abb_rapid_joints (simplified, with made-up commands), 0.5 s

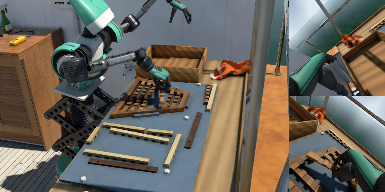R joints 132 55 -112 124 76 -57 64, 505 -97 930, -3 11 -99, 97 24 0, 0, tips 14 33 124, 21 61 126, 6 34 76, -12 63 122, -19 33 63. L joints 57 83 0 99 84 -98 9, 462 473 1101, 0 0 -100, -100 0 0, 96, tips 15 12 123, 21 -106 124, 4 -106 125, -12 -107 122, -28 -104 102. Torso joints 164. Base. Camera 923 -1483 1677, -31 82 -48, 95 32 -6
T_ROB_R: MoveAbsJ [132.2,54.6,-112.0,123.6,75.8,-56.8,63.5], v10, fine, tool0;
T_ROB_R: g_MoveTo 0.2;
T_ROB_R: Set_thumb [14.2,32.5,124.4];
T_ROB_R: Set_index [21.3,61.0,125.7];
T_ROB_R: Set_middle [5.6,34.5,75.9];
T_ROB_R: Set_ring [-12.1,62.9,121.8];
T_ROB_R: Set_little [-18.7,33.4,62.5];
T_ROB_L: MoveAbsJ [57.3,82.8,-0.3,99.1,84.0,-97.9,9.2], v10, fine, tool0;
T_ROB_L: g_MoveTo 96.0;
T_ROB_L: Set_thumb [15.1,12.0,123.1];
T_ROB_L: Set_index [21.1,-105.7,124.2];
T_ROB_L: Set_middle [4.0,-106.2,125.3];
T_ROB_L: Set_ring [-12.5,-106.9,121.5];
T_ROB_L: Set_little [-28.1,-104.4,102.2];
Set_torso [164.1];
Set_base [0.0,0.0,0.0];

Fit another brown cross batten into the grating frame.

T_ROB_R: MoveAbsJ [133.8,54.5,-113.8,132.2,68.5,-65.3,84.6], v80, fine, tool0;
T_ROB_R: g_MoveTo 0.1;
T_ROB_R: Set_thumb [14.7,40.6,122.1];
T_ROB_R: Set_index [20.9,54.9,123.8];
T_ROB_R: Set_middle [5.6,34.1,76.5];
T_ROB_R: Set_ring [-11.9,61.6,121.4];
T_ROB_R: Set_little [-18.5,33.2,62.9];
T_ROB_L: MoveAbsJ [57.9,82.6,-0.7,99.0,83.9,-98.1,9.3], v10, fine, tool0;
